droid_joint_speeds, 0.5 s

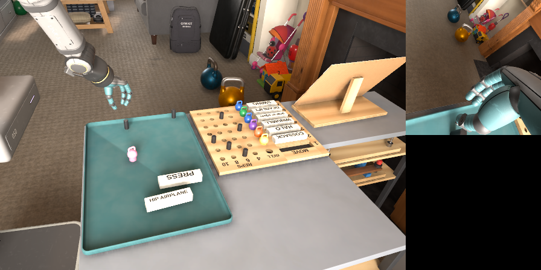R joints 30 40 47 134 15 -15 -59, 395 165 77, 0 0 -100, 71 70 0, 24, tips 13 21 105, 18 57 105, 3 58 105. Torso joints 516. Base. Camera 469 -646 548, 19 78 -60, 98 -20 5

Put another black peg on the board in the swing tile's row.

[0.00, 0.00, 0.00, 0.00, 0.00, 0.00, 0.00, 0.71, 0.000, 0.000, 0.000, 0.000, 0.000, 0.000, 0.000, 0.000, 0.000, 0.000, 0.064, -0.124, 0.174]
